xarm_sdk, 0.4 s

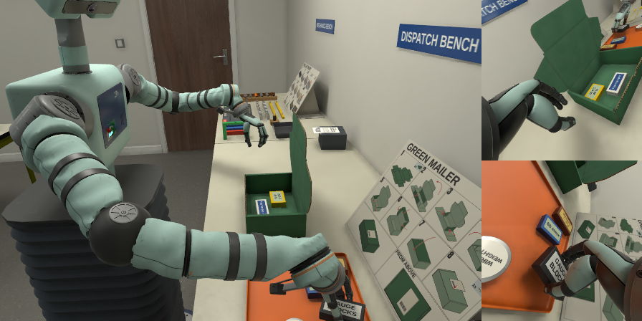R 600 -392 50, 30 -21 -93, 42 90 -7, 45, tips 13 9 104, 18 66 105, 3 66 105. L 472 228 162, 0 -26 -97, -91 41 -11, 25, tips 13 -20 104, 17 -58 106, 3 -58 105. Base. Camera 415 -852 585, 0 91 -41, 100 -3 -5
right.set_servo_cartesian([599.9, -391.7, 50.2, -175.8, 21.4, 156.4])
right.set_gripper_position(471)
right.move_thumb(13.2, 8.5, 104.5)
right.move_index(17.8, 65.8, 105.4)
right.move_middle(3.5, 65.9, 105.1)
left.set_servo_cartesian([471.8, 228.1, 161.7, -173.7, -13.6, -115.6])
left.set_gripper_position(268)
left.move_thumb(12.8, -20.3, 104.3)
left.move_index(17.3, -58.3, 105.7)
left.move_middle(3.3, -58.4, 105.2)
base.move(0.0, 0.0, 0.0)

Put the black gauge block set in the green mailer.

right.set_servo_cartesian([559.7, -297.0, 87.7, -175.6, 21.1, 144.5])
right.set_gripper_position(314)
right.move_thumb(14.1, 28.3, 101.6)
right.move_index(17.0, 51.4, 103.0)
right.move_middle(3.5, 58.2, 103.3)
left.set_servo_cartesian([470.3, 228.9, 162.1, -173.6, -13.6, -115.6])
left.set_gripper_position(262)
left.move_thumb(13.1, -20.7, 104.1)
left.move_index(17.2, -59.0, 105.2)
left.move_middle(3.3, -59.1, 105.2)
base.move(0.2, -0.2, 0.0)
